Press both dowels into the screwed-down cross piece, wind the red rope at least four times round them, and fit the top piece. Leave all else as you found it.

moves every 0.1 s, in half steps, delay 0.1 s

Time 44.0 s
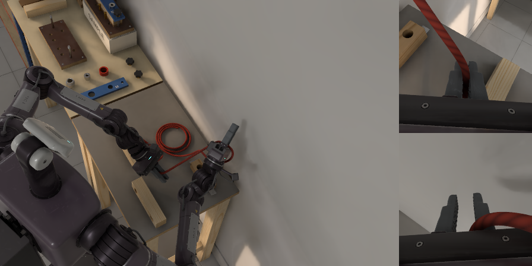C557 R559819469543442569530581550020e518855346 L498883442564568463450500414006e386814494

R484496518 L402536484500500502500
R484496520500498500500 L402530493501500504500
R483496523 L410508517
R481496523500498498500 L420484544502502501500
R481496523500498498500 L434466561
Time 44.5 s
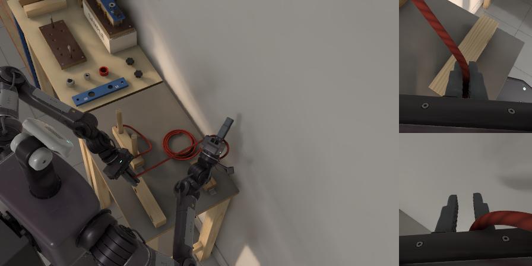C557 R554819475542442569530581550020e517856351 L472887445562569464450500414006e362811491

R482496521500498500500 L447452572500500502500
R482498521500498500500 L453448577500500502500
R482498521500496500500 L455448577
R479498524 L455452579500500502500
R476498528500498500500 L456460582500498502500
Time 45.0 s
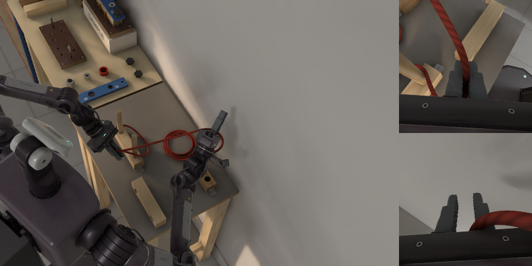C557 R549818482540442570529581551020e515857357 L458874466561570464450500414006e344802484

R471498534500496500500 L457468588500494500500
R468498538 L458474592500492500500
R467496541500496500500 L460478592500492500500
R467496541500496500500 L463482593502492500500
R467496541500496500500 L467490594502490501500
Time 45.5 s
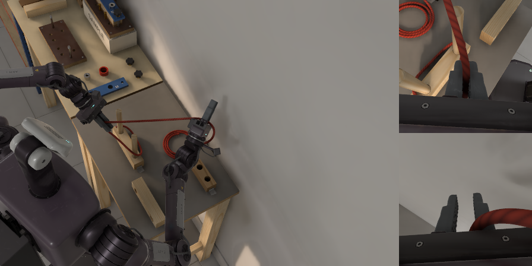C557 R540818493538442572527581552020e511858367 L447867493564570469456500410006e337799479

R467496541500494498500 L471502595500488502500
R468498538 L482520595500488500500e525496519
R473498531500496500500 L493540584500488498500
R482498519 L508564558501490498500
L518588531499494496500
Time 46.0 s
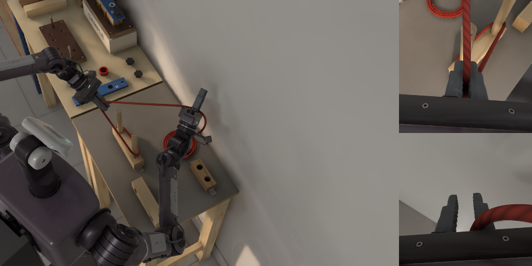C557 R532818503535442573525581553020e506857376 L444876516567570475465499406006e343800484

R499496496 L525594519499496496500
R501498496 L526590512501496496500
L522576507
L515556503500498498510
L508528498
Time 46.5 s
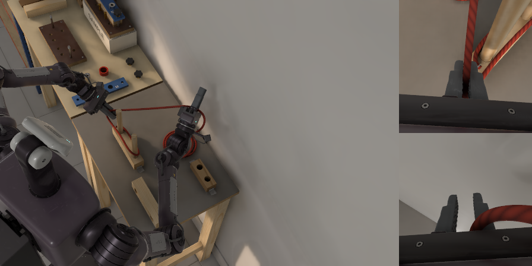C557 R532818504535442573525581553020e506857376 L449898521570567476468499405006e354809489

L501508496
hold
hold
hold
R504500493 L502490500502500500508
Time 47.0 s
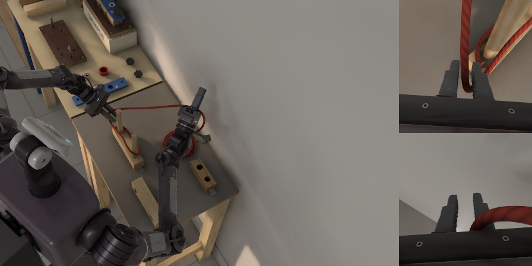C557 R532818503535442573525581553020e506857376 L449899521570567476468500405016e354809489

R515500476500502500500 L499464506
R527502459e520500473 L498436511500504500512
R539504441502504500500e525500459 L506414509500506500500
R546506434500506500500 L522402505500508500500
R546506435500504500500 L543404498500508500500
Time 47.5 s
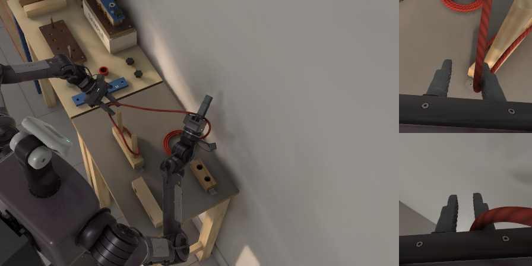C557 R540819492538442572527581552020e512857366 L451881524570567474464500407036e353803489

R545504440502504500500 L561412489500508500500
R542504443502504500500 L570418483500510500500
R540506443500504500500 L573422478500510500500e554470518
R539504441500504500500 L576428467500508500500
R541504441500504500500 L576436455500508500500
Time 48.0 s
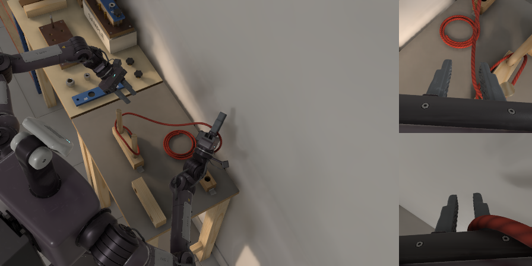C557 R552821477540441570528581551020e516856352 L471859519567567468457500410036e364796493

R540504443500504500500 L574450441500506498500
R536504446500504500500 L576460430500506498500
R535504448502504500500 L575468425498506499500
R535504448502504500500 L574470423500504498500
R537504448500504500500 L572472421500504498500
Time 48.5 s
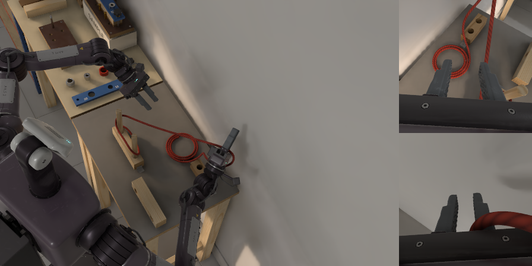C557 R562823462543441569530581550020e518854340 L492848501566566464452500412036e375794495

R535502448500504500500 L572470421500506498500
R532502451500504500500 L574472423500506498500
R529502458 L574478423500504498500
R520502471500502500500 L575486425500502498500
R510500483 L576496424500502498500
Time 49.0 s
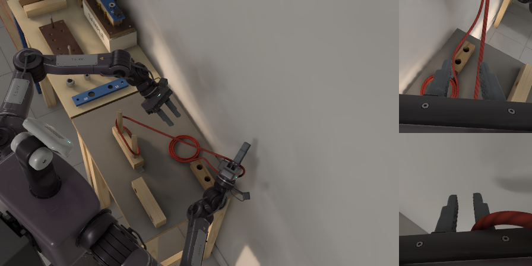C557 R571824451545442568532581549020e519851332 L513842480565565460448500415036e392794495

L576502424
R500498498 L575506425
L575508427500502500500
L575510427
L574520431
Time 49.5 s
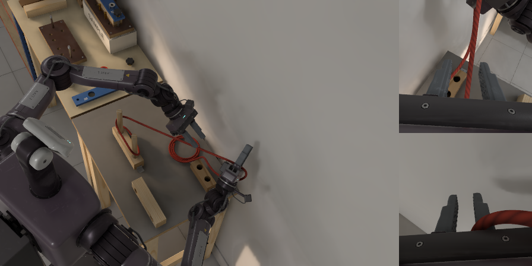C557 R571824450545442567532581549020e519851332 L536845459564565459446500416036e414796489

L568530439
R498498499 L553536456500500498500
L537534473
L516518488
hold
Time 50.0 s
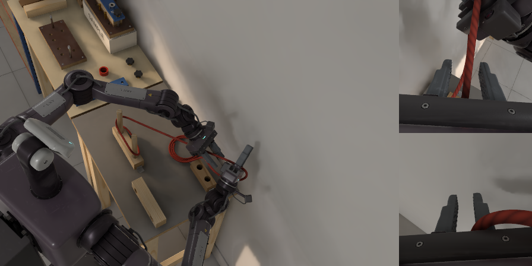C557 R572824450545442567532581549020e519851332 L550853448564564459446500416036e428800481

hold
hold
hold
L498500499500500500471
hold
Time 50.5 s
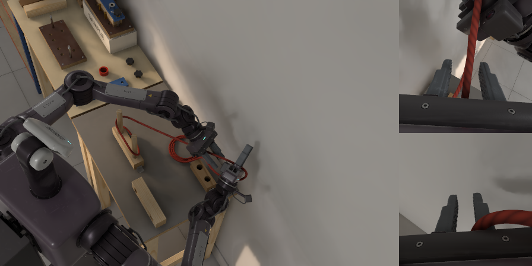C557 R572824450545442567532581549020e519851331 L550853449565564459446500416036e428800481

hold
hold
hold
hold
L496496501500500500497
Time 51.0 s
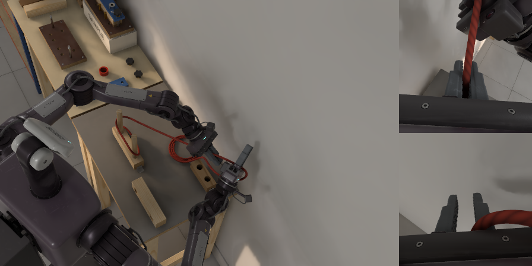C557 R572824450545442567532581549020e519851331 L549853449565564459446500416007e428800481

hold
L496498499
R494496501e506498509 L481508496
R491496506 L457524494
R486494512 L433540493500498502500e454518530
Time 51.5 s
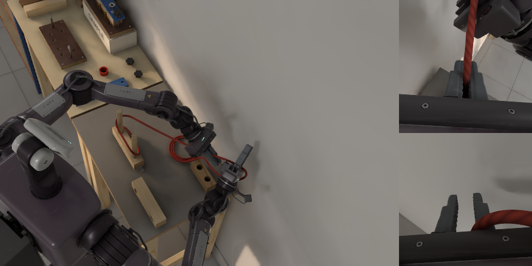C557 R571824451545442567532581549020e520851332 L546855448564564459446500416006e425801483

R483494516 L416550493e440520533
R484494518500498498500 L409554491502498501500
R485494516 L409556489502498501500
R487494515500498500500 L407560489500498502500
R487494515 L409558489500498502500
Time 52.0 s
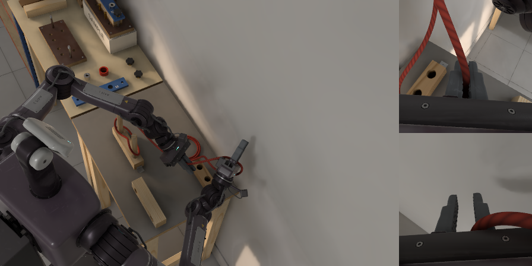C557 R567823456544442568531581549020e519852335 L522871446564566461449500414006e406808492

R486494518 L407554487
R484494520500498498500 L404548486500500502500
R482492521 L402544484500500502500
R480492521 L400540485500500502500
R481494523500498500500 L400538485503500503500
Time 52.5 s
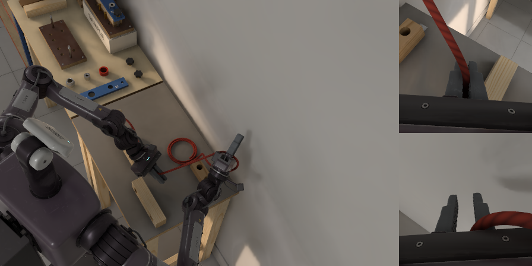C557 R563823461544442569531581550020e519854340 L496884442563568463449500414006e385813494

R481494523 L400536485
R481492525500498500500 L403522500500500502500
R478492528500496500500 L410498526500500502500
R476494530 L423476549
R478494528 L440460568500502502500
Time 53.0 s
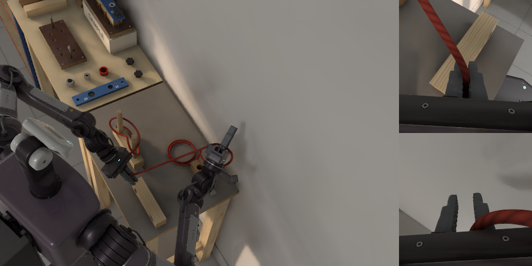C557 R557822469542442570529581550020e517855346 L471886446562569464450500413006e360810491

R479494525500498498500 L451450578
R481496525 L453448577500500502500
R478494528500498500500 L455450577
R475494533500496500500 L454454581502498501500
R470494538 L455462587502496501500
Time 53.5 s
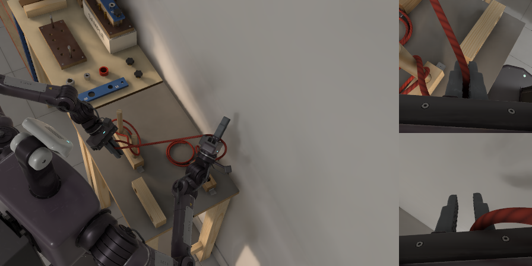C557 R551821478540442571528581551020e515857353 L458873468561571465450500413006e343801484

R464492546502496500500 L458470590500494500500
R461492551500496500500 L458476592500492500500
R461492551500496500500 L459480594500492500500
R459492551500494500500 L463484595500490500500
R459490553 L467494596500488500500
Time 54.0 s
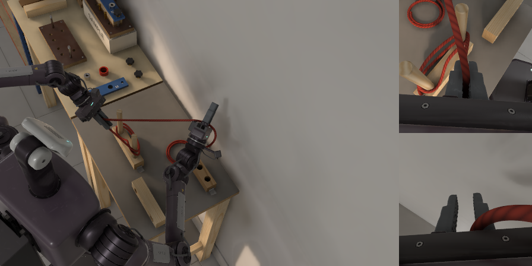C557 R540819492538441572526581552020e511858366 L446867495564570469457500410006e337799479

R461492551500496500500 L476510596502488500500e515496513
R462494546500496500500 L485528592502488500500e528498522
R473494533500496498500 L501550574500490498500
R485496514 L513578546500492498500
R496498501 L523592527501494498500
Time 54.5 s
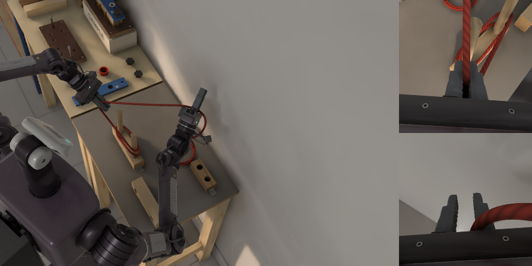C557 R532818503535441573525581553020e506857376 L444878517568569475466499406006e344800484

R499496496 L524596515501496496500
L523584509
L520568507500498498510
L515544503500498498500
hold
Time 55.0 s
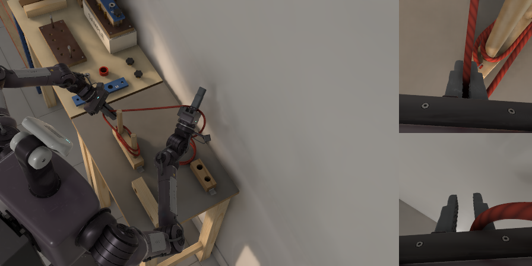C557 R532818504535441573525581553020e506857376 L450899521570567476468499405006e355809489

hold
L499498496
hold
L501498496500500500508
R511500485 L500480500
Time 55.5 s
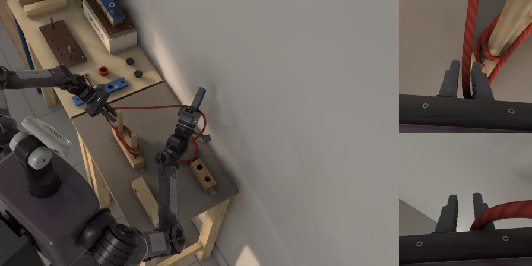C557 R532818503535441573525581553020e506857376 L450899521570567476468500405024e355809489

R523504466500502500500 L498452509500502500512
R536506444500504500500e523502459 L503424512502506500500
R547508431500504500500e529502448 L511404510502506500500
R551510428500504500500e524500445 L529402501500508500500
R549510431500504500500e518500448 L552408492500510500500
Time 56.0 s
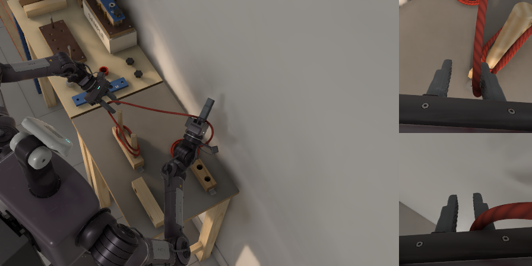C557 R542820489537442572527581552020e512857363 L453879524570567473464500407036e353802489

R546510435500504500500e517498451 L567416486500510500500
R545510438500504500500e516496453 L572422483498508500500e552472518
R544508436502506500500e512494456 L574424474500508500500
R542508436 L576430463500508500500
R542506436500504500500 L576442449500508500500
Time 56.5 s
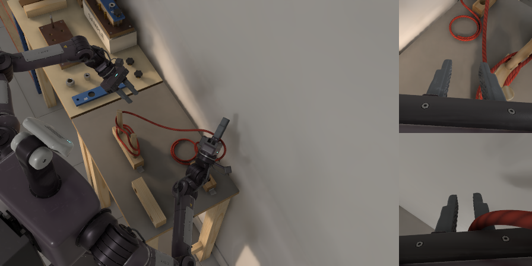C557 R555823472540441570529581551020e517856348 L473857518567567467456500410036e365795493

R541506439500504500500 L575456437500506498500
R540508443502504500500 L575464427500506498500
R538508446500504500500 L572470423500506498500
R538508446500504500500 L572470423500504498500
R538506444500504500500 L572470423500504498500
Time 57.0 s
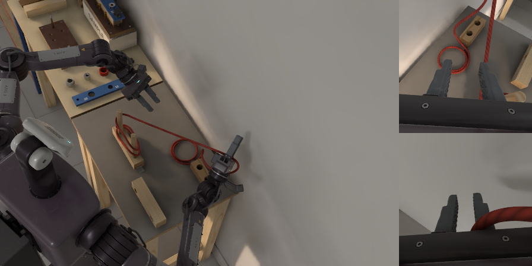C557 R566826457543441569531581550020e519853336 L494848499566566463451500413036e376793495

R536506444500504500500 L574472423499506496500
R535506448 L574476421
R528506461500502500500 L572486421500504498500
R516502473 L572500421
R507500486500502500500 L572510423
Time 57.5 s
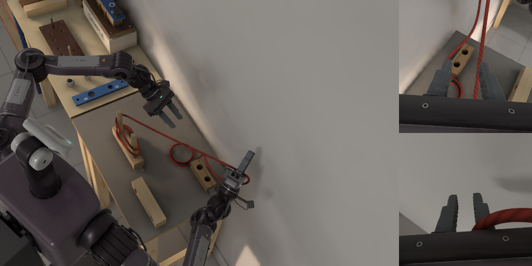C557 R574828445545442568532581549020e519850328 L515843478565565460448500415036e393794495

L570514424500502500500
L568520424
L568522424
L569526428500500498500
L567534435
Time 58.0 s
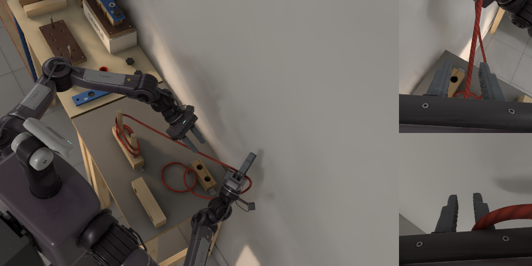C557 R575828445546442567532581549020e519850328 L536850457564565459446500416036e415798489

L557538447
L545538463
L526526481
L507510494
hold
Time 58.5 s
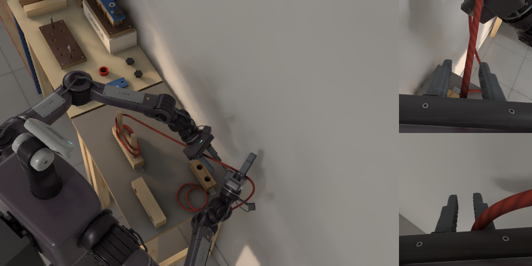C557 R575828445546442567532581549020e519850328 L547858448565564459447500415036e426802482

hold
hold
hold
hold
hold
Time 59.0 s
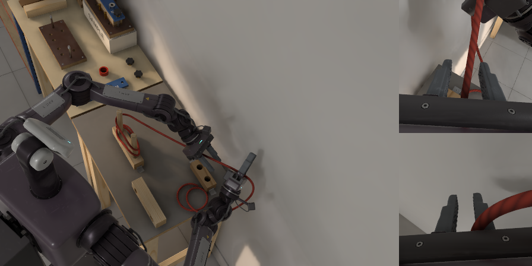C557 R575828445545442567532581549020e519850328 L547858448565564459447500415036e426802483

hold
L496498499500500500471
hold
hold
hold
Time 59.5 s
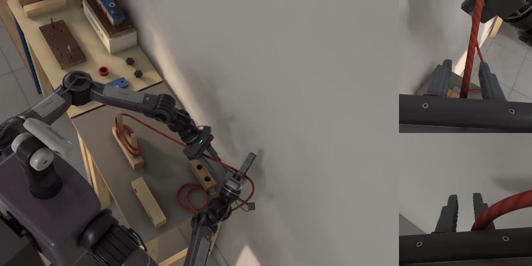C557 R575828445545442567532581549020e519850328 L547858448565564459447500415036e426802482

hold
hold
hold
L496498499500500500497
hold
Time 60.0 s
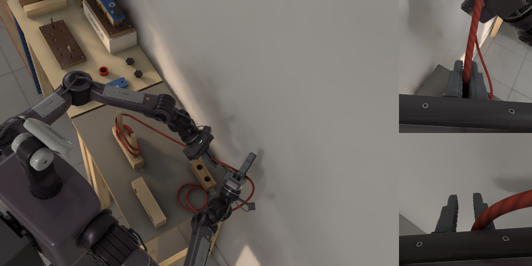C557 R575828445545442567532581549020e519850328 L547858448565564459447500415006e426802483

hold
R495498503 L483506498
R490496509 L460518495
R485494514500498500500 L435532495
R482494519 L416542493500498502500e441516530
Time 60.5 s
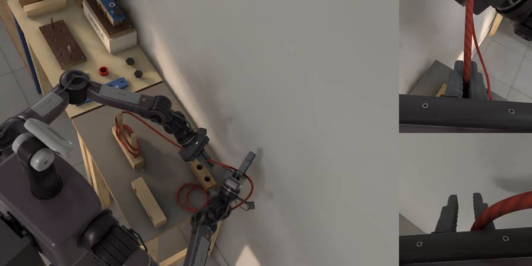C557 R574827447545442567532581549020e519851329 L539862447565565459447500415006e419805486

R480494521500498498500 L407548491
R482494519 L407548491502498501500
R484494518500498500500 L407550489502498501500
R482492521 L408550487500498502500
R480492521 L407548487501498504500
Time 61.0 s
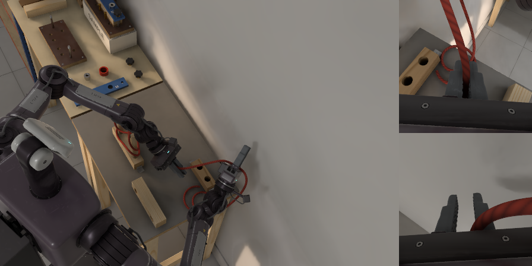C557 R569826452544441568531581550020e519852333 L514876444564566462449500414006e400810493

R481494523500498500500 L405542488
R479494524 L402538486500500502500
R479494524500498500500 L402538484500500502500
R479494525500498500500 L402534484502500501500
R479492525 L401530489503500503500
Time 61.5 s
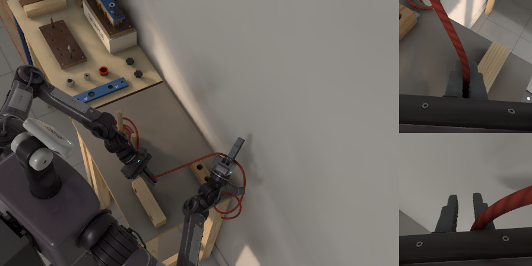C557 R564825459543441569530581550020e518854338 L487887441563568463450500414006e378813494

R476492528500498500500e503502528 L408512510
R474492531500496500500 L421484541500502502500
R474492531 L435464563
R476494530500498500500 L447454572500500502500e428454482
R478494528 L452448575
